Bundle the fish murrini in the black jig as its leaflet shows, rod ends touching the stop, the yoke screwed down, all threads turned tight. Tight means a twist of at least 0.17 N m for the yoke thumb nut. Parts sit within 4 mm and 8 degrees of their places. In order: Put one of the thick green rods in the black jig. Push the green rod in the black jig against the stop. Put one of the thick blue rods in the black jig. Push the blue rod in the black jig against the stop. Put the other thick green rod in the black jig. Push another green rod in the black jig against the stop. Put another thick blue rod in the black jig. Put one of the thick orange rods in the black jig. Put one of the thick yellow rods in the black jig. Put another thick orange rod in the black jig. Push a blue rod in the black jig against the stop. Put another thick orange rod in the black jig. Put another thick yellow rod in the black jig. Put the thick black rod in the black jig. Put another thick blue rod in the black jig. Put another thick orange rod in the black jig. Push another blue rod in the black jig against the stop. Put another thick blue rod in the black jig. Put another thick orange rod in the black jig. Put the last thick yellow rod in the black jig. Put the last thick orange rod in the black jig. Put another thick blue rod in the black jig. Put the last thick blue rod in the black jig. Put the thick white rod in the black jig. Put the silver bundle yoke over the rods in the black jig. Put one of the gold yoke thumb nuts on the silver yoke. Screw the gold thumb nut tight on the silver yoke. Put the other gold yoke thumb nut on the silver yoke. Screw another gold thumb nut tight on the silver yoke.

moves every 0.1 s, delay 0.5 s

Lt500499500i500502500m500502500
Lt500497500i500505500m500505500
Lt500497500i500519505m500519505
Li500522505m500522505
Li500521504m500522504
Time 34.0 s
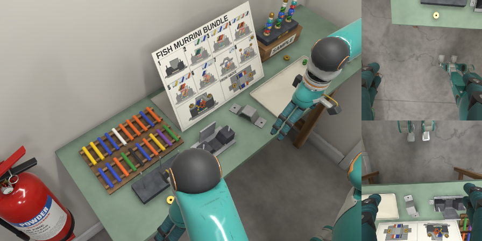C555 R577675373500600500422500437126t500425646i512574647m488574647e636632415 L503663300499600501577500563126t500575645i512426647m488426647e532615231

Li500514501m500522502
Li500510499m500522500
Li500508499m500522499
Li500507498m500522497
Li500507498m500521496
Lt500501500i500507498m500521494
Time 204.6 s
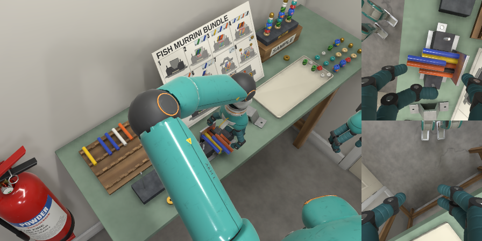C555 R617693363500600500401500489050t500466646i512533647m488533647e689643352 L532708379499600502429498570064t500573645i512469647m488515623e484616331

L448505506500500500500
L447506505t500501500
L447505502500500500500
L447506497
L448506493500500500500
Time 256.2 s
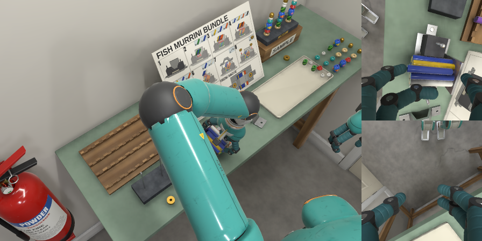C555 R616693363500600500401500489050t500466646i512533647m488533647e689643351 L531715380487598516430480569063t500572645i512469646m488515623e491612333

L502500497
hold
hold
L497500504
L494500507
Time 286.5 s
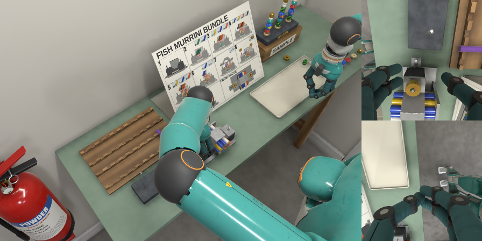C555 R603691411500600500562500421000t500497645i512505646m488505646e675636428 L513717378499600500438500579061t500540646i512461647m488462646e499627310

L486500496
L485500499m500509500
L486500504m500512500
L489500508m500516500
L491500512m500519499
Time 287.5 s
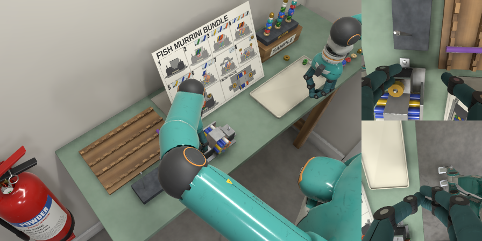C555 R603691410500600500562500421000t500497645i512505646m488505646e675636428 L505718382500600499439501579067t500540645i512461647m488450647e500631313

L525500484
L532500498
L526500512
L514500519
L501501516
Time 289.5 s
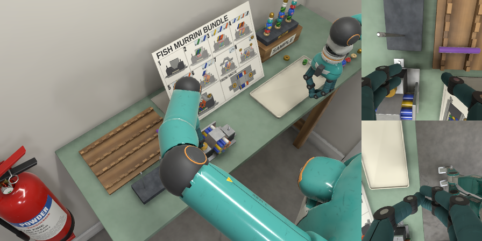C555 R603691411500600500562500421000t500497645i512505646m488505646e675636428 L503718384500600500439500579059t500540645i512461647m488467646e500632313

L522500501
L507500501
hold
hold
L504500510e507500510
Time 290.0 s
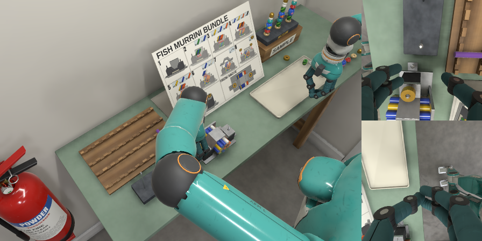C555 R603691411500600500562500421000t500497645i512505646m488505646e675636428 L511718375500600500438500579061t500540646i512461647m488462647e498627308

L507499520
L501499517
L492501507
L488500499
L487500495
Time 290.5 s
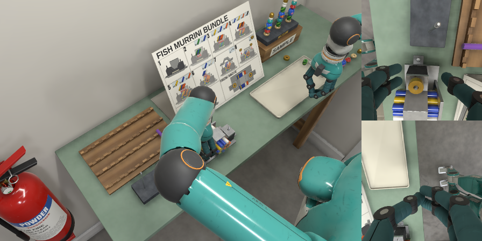C555 R603691410500600500562500421000t500497645i512505646m488505646e675636428 L513718377500600500438500579062t500540646i512461647m488461647e500627310

L486500496m500505500
L485500499m500509499
L486500504m500512499
L489500509m500515499
L491499512m500518499
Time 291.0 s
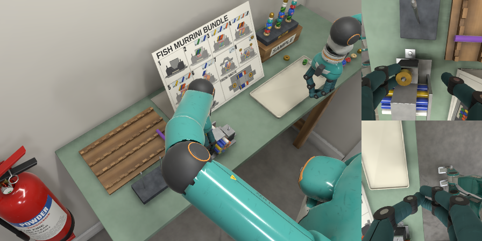C555 R603691411500600500562500421000t500497645i512505646m488505646e675636428 L511718381500600500438500579065t500540646i512460647m488454647e501629313

L492498513m500522499
L490499506m500523499
L489500493m500511499
L498500480m500496501
L513500475m500492501
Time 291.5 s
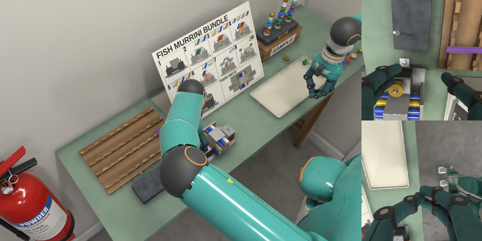C555 R603691410500600500562500421000t500497645i512505646m488505646e675636428 L505718382500600499439501579067t500540646i512461647m488450646e500631313

L526501483m500492501
L532500498m500495500
L526500512
L514500520
L501500516
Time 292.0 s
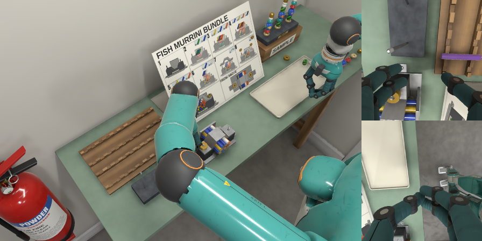C555 R603691411500600500562500421000t500497645i512505646m488505646e675636428 L504718377500600500439500579059t500540646i512461647m488466646e498629308

L491500507
L488500500
L488500496
L486500496m500505500
L485500499m500508500
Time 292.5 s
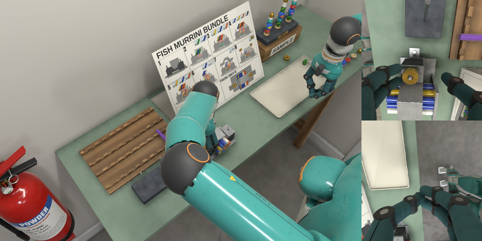C555 R603691411500600500562500421000t500497645i512505646m488505646e675636428 L514718381500600500438500579062t500540646i512461647m488461646e501629313

L486500504m500512500
L488500508m500515500
L491499512m500519500
L492499513m500521499
L491499506m500522499
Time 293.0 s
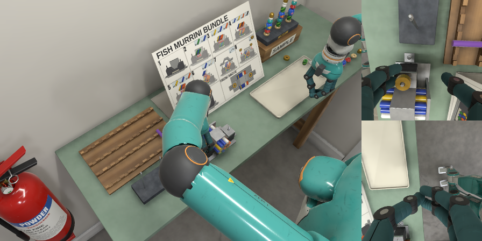C555 R603691411500600500562500421000t500497645i512505646m488505646e675636428 L509718380500600499438501579067t500540646i512461647m488451646e500630312

L490500493m500509499
L498500480m500496500e492490484
L512500475m500492501e493485483
L526500484m500492501e498487492
L532500498e505492505
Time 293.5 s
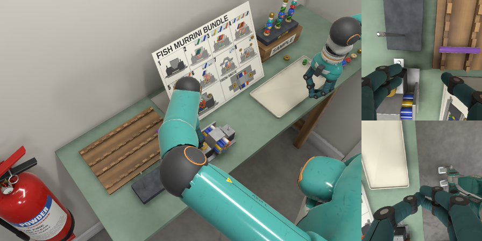C555 R603691411500600500562500421000t500497645i512505646m488505646e675636428 L503718384500600500439500579059t500540645i512461647m488467646e500632313

L525501512
L513499519
L501501515
L492500508
L488500500
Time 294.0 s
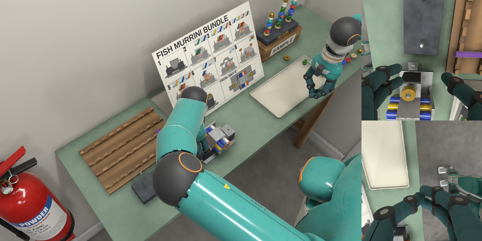C555 R603691411500600500562500421000t500497645i512505646m488505646e675636428 L511718376500600500438500579061t500540646i512461647m488462647e499627309

L488500496
L486500496m500505500
L485500499m500508499
L486500504m500512499
L488499508m500515499
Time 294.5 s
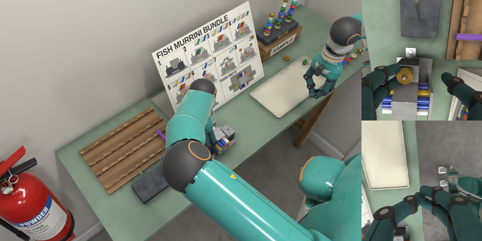C555 R603691411500600500562500421000t500497645i512505646m488505646e675636428 L513718382500600500438500579065t500540646i512459647m488457647e501629313

L491499512m500519499
L491499513m500523499
L489498506m500525499
L490499494
L499500481m500498501
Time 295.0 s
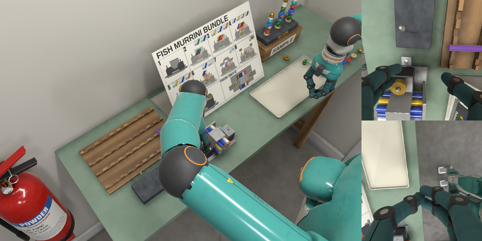C555 R603691410500600500562500421000t500497645i512505646m488505646e675636428 L506718381500600499439501579068t500540646i512461647m488448646e500631312

L512501475m500491501
L525500484
L531500496m500494500
L522500501
hold
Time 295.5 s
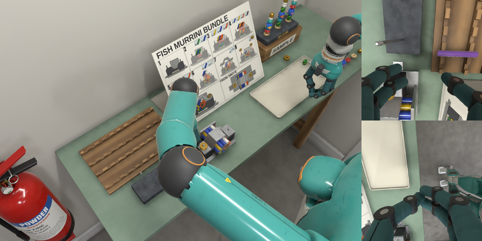C555 R603691411500600500562500421000t500497645i512505646m488505646e675636428 L502718380500600500439500579057t500540645i512461647m488471646e498630310

L500500500
hold
L501500502
L504500511
L506500518
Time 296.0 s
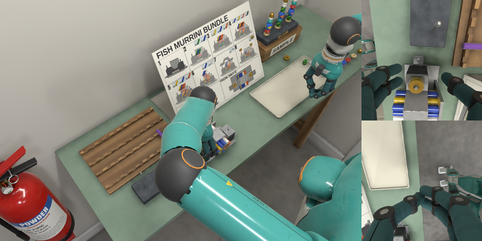C555 R603691411500600500562500421000t500497645i512505646m488505646e675636428 L513718376499600500438500579062t500540646i512461647m488461646e499627309

L500500515
L492500508
L489500500
L488500496
L486500496500500500500m500505500
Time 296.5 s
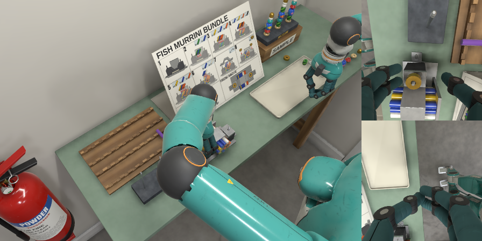C555 R603691411500600500562500421000t500497645i512505646m488505646e675636428 L515718380500600500438500579062t500540646i512461647m488461646e500628312

L485500499m500508500
L486500504m500512500
L489499508m500515500
L491499512m500519500
L492499513m500521499
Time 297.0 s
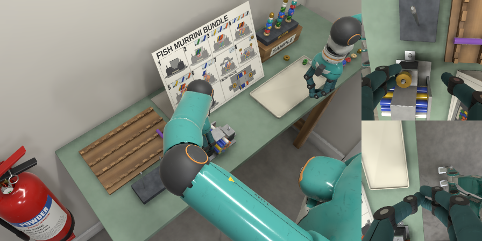C555 R603691411500600500562500421000t500497645i512505646m488505646e675636428 L510718380500600499438501579066t500540646i512461647m488453646e500630312

L491499506m500523499
L490500493m500510499e496496492
L498501479m500496500
L512500475m500491501
L525500484
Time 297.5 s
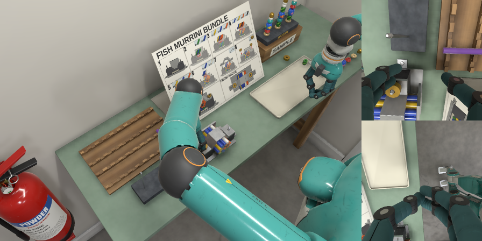C555 R602691410500600500562500421000t500497645i512505646m488505646e675636428 L504718383500600499439501579062t500540646i512461647m488460647e500632313

L532500499
L527501512m500498500
L514500519
L500499515
L491500508
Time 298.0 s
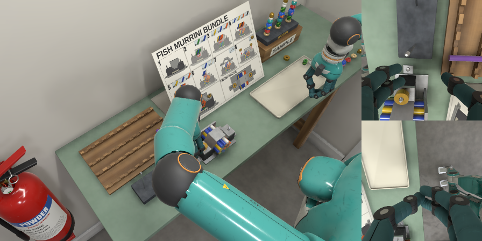C555 R603691410500600500562500421000t500497645i512505646m488505646e675636428 L507718375500600500438500579061t500540646i512461647m488463647e498628307

L488500500
L488500496
L486500496m500505500
L485500499m500508500
L486500504m500512499
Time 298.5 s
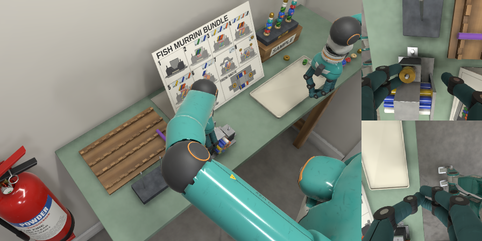C555 R603691411500600500562500421000t500497645i512505646m488505646e675636428 L513718382500600499438501579063t500540646i512459647m488459647e501629314

L489500508m500515499
L491500512m500519499
L492499513m500522499
L490499506m500524498
L490500494
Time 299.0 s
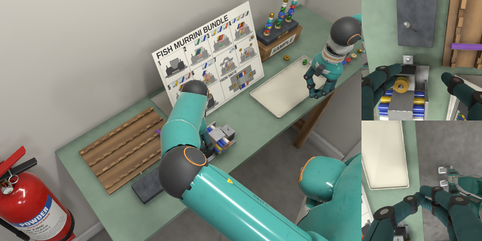C555 R603691410500600500562500421000t500497645i512505646m488505646e675636428 L507718380500600499438501579068t500540646i512461647m488450647e500630312

L498500480m500497501
L512500475m500491502
L526500484e499486493
L532500498m500495500
L526500512
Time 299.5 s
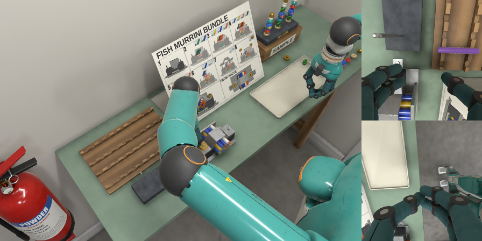C555 R603691411500600500562500421000t500497645i512505646m488505646e675636428 L502718382500600499439501579057t500540645i512461647m488471645e499632312

L514499520
L500500515
L491501507
L488500500
L488500496
